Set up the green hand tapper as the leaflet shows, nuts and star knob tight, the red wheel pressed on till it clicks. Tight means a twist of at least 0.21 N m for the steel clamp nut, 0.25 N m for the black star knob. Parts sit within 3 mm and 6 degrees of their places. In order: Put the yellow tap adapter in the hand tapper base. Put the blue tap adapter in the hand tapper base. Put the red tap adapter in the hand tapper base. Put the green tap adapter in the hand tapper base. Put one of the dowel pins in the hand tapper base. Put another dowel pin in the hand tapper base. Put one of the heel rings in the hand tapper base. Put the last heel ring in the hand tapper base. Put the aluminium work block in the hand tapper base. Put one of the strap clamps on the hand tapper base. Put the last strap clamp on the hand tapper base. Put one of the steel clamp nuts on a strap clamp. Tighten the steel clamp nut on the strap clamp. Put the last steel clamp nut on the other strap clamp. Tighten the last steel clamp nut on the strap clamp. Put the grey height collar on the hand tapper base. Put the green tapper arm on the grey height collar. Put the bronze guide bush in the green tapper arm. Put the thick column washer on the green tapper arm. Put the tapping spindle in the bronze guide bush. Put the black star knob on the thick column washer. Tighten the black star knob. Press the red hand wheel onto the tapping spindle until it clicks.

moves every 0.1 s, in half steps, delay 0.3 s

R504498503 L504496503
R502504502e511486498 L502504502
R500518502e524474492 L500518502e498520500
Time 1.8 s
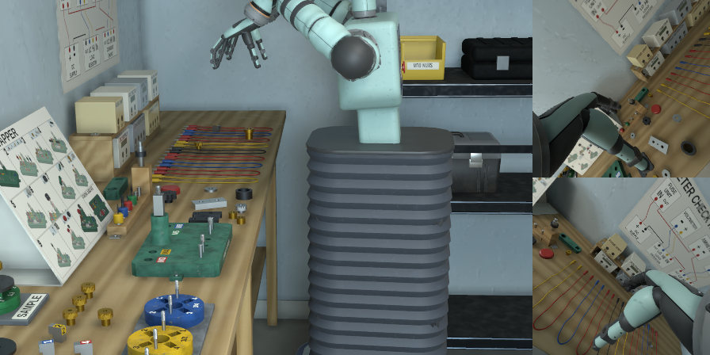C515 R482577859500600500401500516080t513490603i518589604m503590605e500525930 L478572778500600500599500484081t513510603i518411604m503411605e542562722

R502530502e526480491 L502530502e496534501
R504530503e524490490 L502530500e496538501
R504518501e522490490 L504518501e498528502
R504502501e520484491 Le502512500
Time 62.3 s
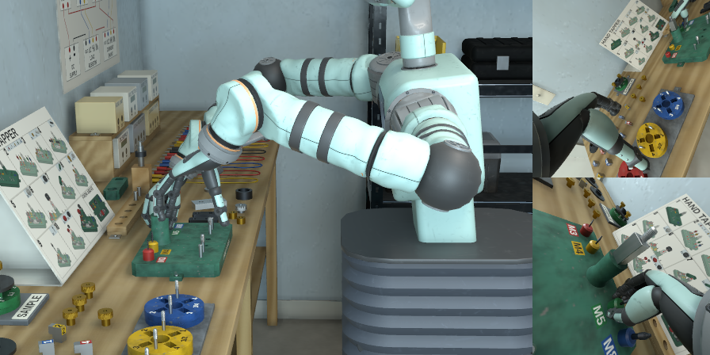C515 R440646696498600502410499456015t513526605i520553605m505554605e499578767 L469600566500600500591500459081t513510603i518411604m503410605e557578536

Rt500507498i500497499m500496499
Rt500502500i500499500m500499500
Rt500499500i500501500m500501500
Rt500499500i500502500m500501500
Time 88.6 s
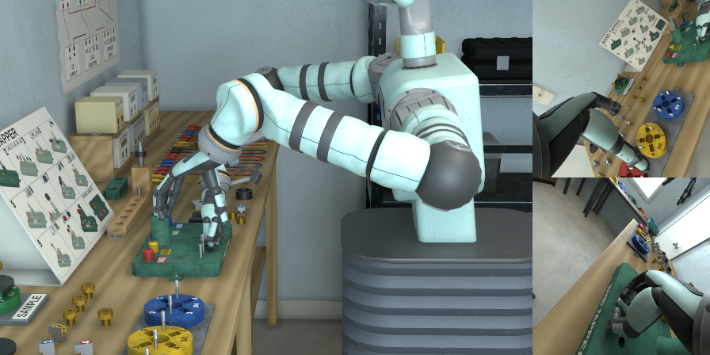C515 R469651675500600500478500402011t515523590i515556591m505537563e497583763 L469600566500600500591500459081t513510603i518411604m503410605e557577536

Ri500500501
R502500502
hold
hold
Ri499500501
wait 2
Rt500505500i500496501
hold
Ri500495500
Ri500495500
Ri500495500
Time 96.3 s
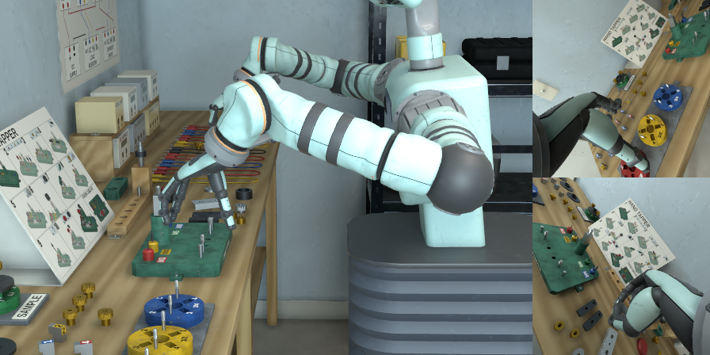C515 R475606731500600499404500473001t515528591i516546591m505538554e546582789 L474600554500600500591500459081t513510603i518411604m503410605e562578523

B474558501
B474556501
B476553500
B478549500
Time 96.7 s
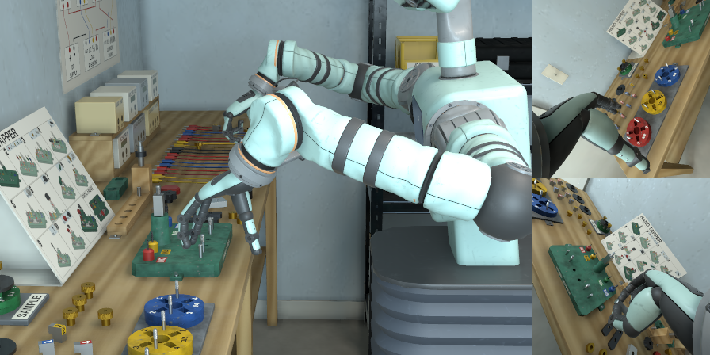C515 R484606705500600500404500473001t515528591i516546591m505538554e555582764 L484600527500600500591500459081t513510603i518411604m503410605e571577498

B481542501
B485533501
B490523500
B494512500
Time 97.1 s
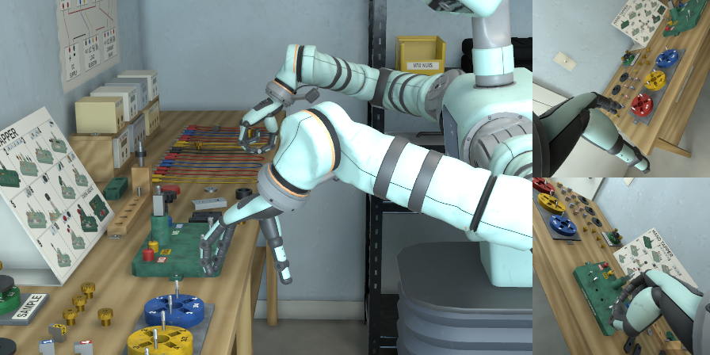C515 R492605681500600500404500472001t515528591i516546591m505538554e563583741 L492600504500600500591500460081t513510603i518411604m503410605e580577475

hold
hold
hold
hold
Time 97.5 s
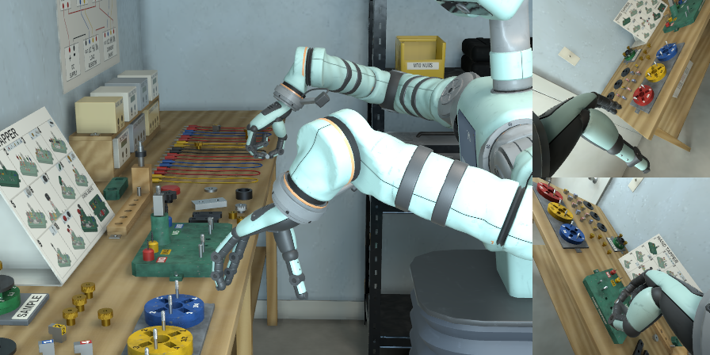C515 R495605675500600500404500472001t515528591i516546591m505538554e566583734 L495600498500600500591500460081t513510603i518411604m503410605e582577468

hold
hold
hold
hold
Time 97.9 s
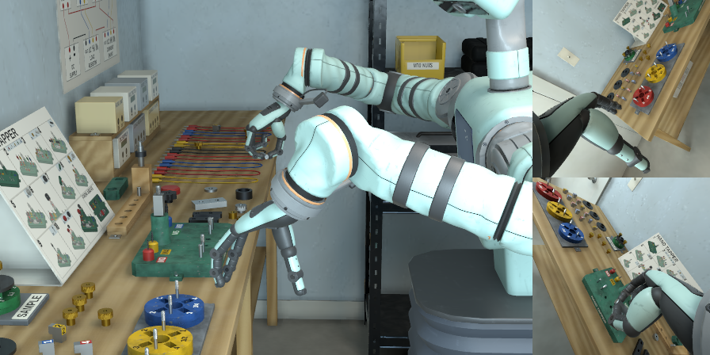C515 R495606676500600500404500472001t515528591i516546591m505538554e566582734 L495600498500600500592500460081t513510603i518411604m503410605e583578469

hold
hold
R500500500499504504500
R498504500497508507500
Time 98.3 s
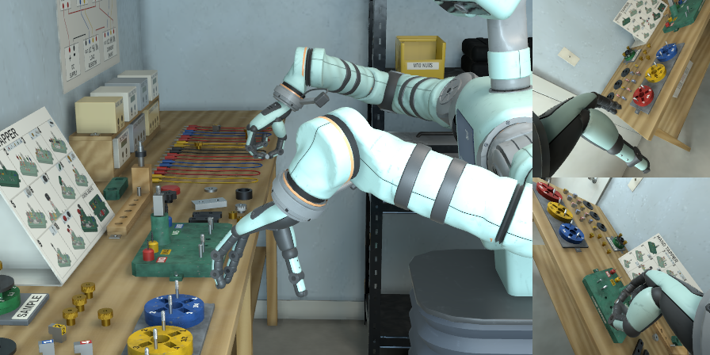C515 R495606676500600500404500472001t515528591i516546591m505538554e566583734 L495600498500600500592500460081t513510603i518411604m503410605e583577469

R494508501494514513500
R489512502491518517500
R486516501488522518500
R484520501486526522500
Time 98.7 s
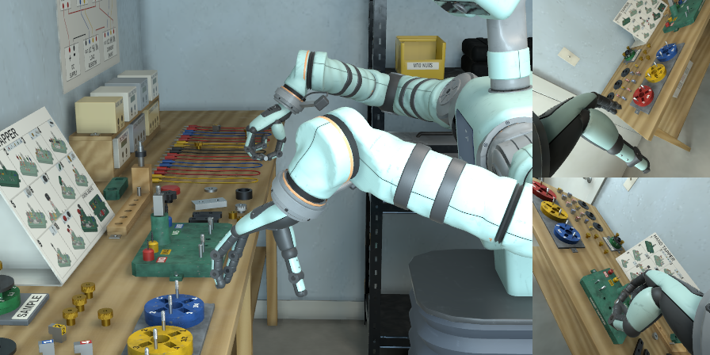C515 R493607675494600497403494479001t515528591i516546591m505538554e567584735 L495600498500600500591500460081t513510603i518411604m503410605e583578469

R484520501483526523500
R486520501484524521500
R486522501482524521500
R484522501480526521500
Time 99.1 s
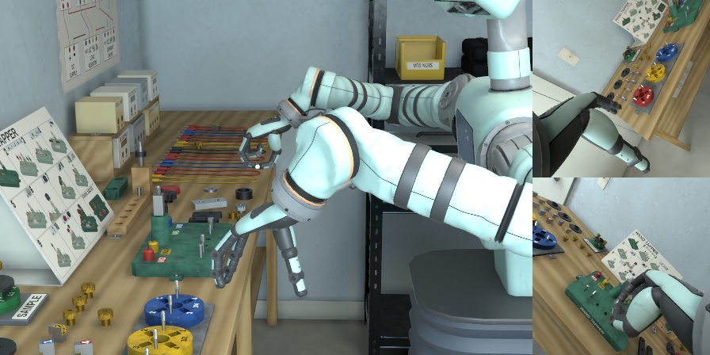C515 R489612675478597488403477499001t515528591i516546591m505538554e570593735 L495600498500600500592500460081t513510603i518411604m503410605e583577469

R484520501480524521500
R484520501480524521500
R484522501478524518500
R482522501476522518500
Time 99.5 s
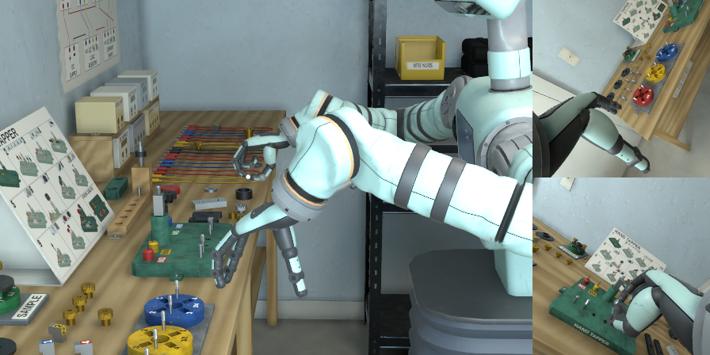C515 R484617675461590480409465521001t515528591i516546591m505538554e573606731 L495600498500600500592500460081t513510603i518411604m503410605e583577469

R482522499476522518500
R484522499474522518500
R484522501474520518500
R484522501474518518500
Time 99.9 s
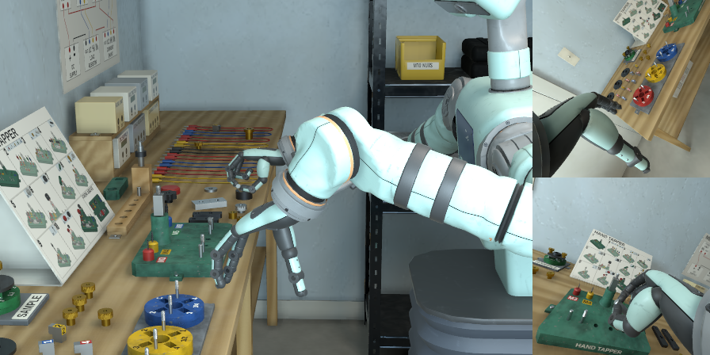C515 R479622675445579472420459543001t515528591i516546591m505538554e575622723 L495600498500600500592500460081t513510603i518411604m503410605e582577469

R484524501472518517500
R484524501470518517500
R482522501469516515500
R482522501469514515500
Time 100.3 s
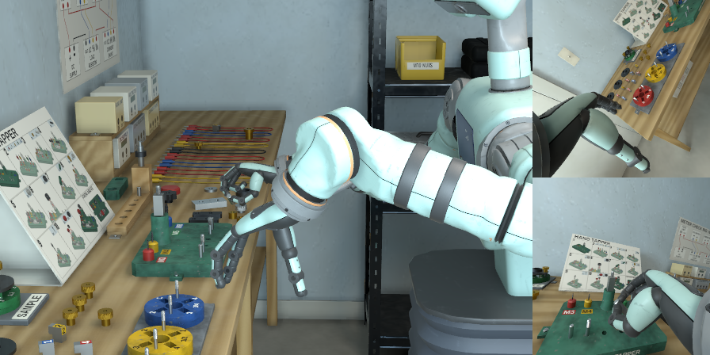C515 R474627674432565466432462563001t515528591i516546591m505538554e579634713 L495600498500600500592500460081t513510603i518411604m503410605e582577469

R482522501469514515500
R482522501469514515500e506530448
R484522501469512515500e503526450
R484522501467510514500e502524447
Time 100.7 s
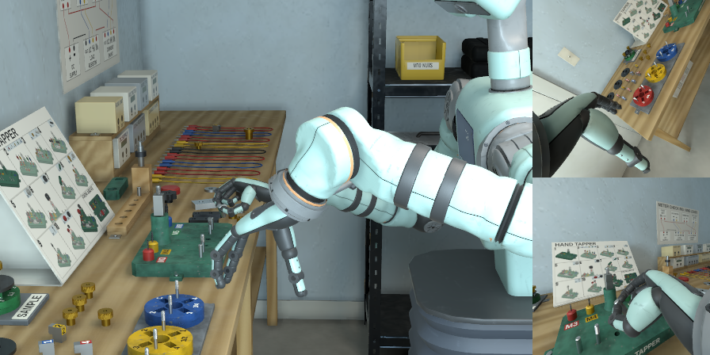C515 R469632674422548461444473578001t515528591i516546591m505538554e581644701 L495600498500600500592500460081t513510603i518411604m503410605e582577469

R484522501467510514500e499522449
R484518501471508513500
R486516501476506510500
R490512500480504507500
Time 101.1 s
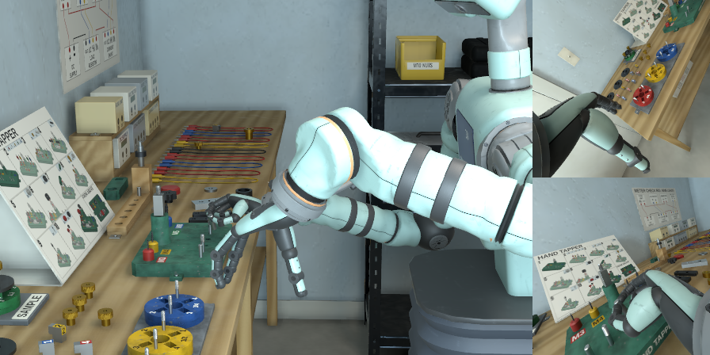C515 R465637674414529458453489587001t515528591i516546591m505538554e582649690 L495600498500600500592500460081t513510603i518411604m503410605e582577469

R492510501489502504500
R492508501495500503500
R496502501498500502500
hold
